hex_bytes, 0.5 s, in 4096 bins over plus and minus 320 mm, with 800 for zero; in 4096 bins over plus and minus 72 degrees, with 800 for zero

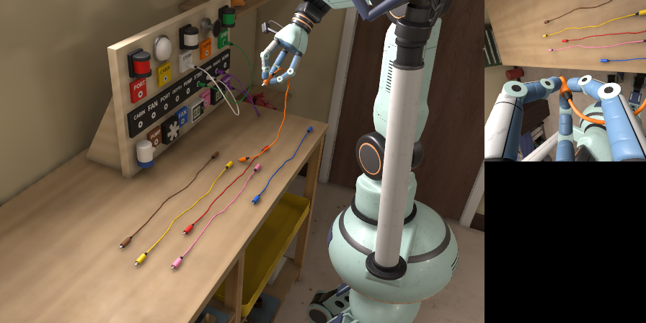R 96 509 1162, -48 78 -41, 75 60 26, 8, tips 0 -14 144, 9 6 144, -10 7 144. Base. Camera 877, 2 56 83, 100 -4 0

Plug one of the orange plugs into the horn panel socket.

ACC99069595893D943E0780080F7F57EB7F57E88147F27E6800800800
